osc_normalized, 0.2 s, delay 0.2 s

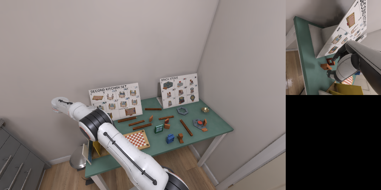R 706 180 81, -33 -18 -93, 47 -88 0, 27, tips 21 33 176, 22 100 178, 9 62 105, -14 57 93, -30 55 84. Base. Camera 20 118 797, 71 -36 -61, -45 -89 0

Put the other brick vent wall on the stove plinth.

[-0.001, 0.001, -0.056, 0.000, 0.000, 0.000, 0.61, 0.000, 0.000, 0.000, 0.000, 0.000, 0.000, 0.000, 0.000, 0.000, 0.000, 0.000, 0.000, 0.000, 0.000, 0.000, 0.000, 0.000, 0.000]
